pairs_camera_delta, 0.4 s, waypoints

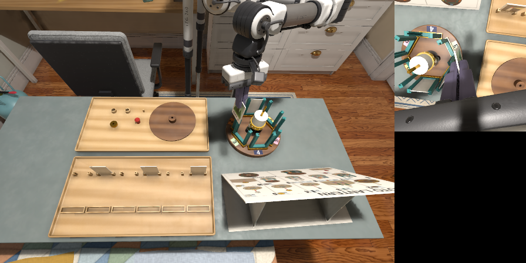R 129 -85 583, 5 69 73, -94 29 -21, 1. Base. Camera 1509, 2 -51 -86

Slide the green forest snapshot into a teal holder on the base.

position x=+40 y=+12 z=+23 rotation rx=+0.2 ry=-6.2 rz=-10.6 grip=-1 | base forward=+0 left=+0 turn_left=+0.0
